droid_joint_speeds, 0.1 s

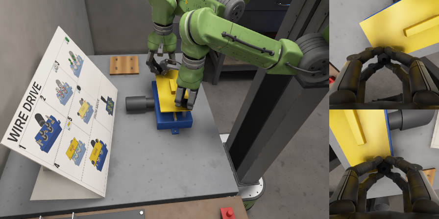R joints -30 -19 54 80 114 155 154, 395 -18 109, 0 0 -100, 98 -18 0, 4, tips 19 -10 145, 18 10 145, -18 9 146, -18 -7 145. L joints -10 -57 79 85 128 137 -157, 336 153 110, 0 1 -100, -43 -90 -1, 1, tips 19 7 144, 18 -9 146, -18 -7 145, -18 10 146. Torso joints 811. Base. Camera 498 650 635, -13 -66 -74, -99 13 6

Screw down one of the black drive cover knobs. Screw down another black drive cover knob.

[0.00, 0.00, 0.00, 0.00, 0.00, 0.00, 0.00, 0.93, -0.002, -0.014, -0.001, 0.000, 0.000, 0.000, 0.000, 0.000, 0.000, 0.000, -0.010, -0.002, 0.00, 0.00, 0.00, 0.00, 0.00, 0.00, 0.00, 0.96, 0.004, 0.014, 0.010, 0.000, -0.013, 0.010, 0.000, -0.016, 0.004, 0.000, 0.000, 0.000, 0.000, 0.000, 0.000, 0.00]
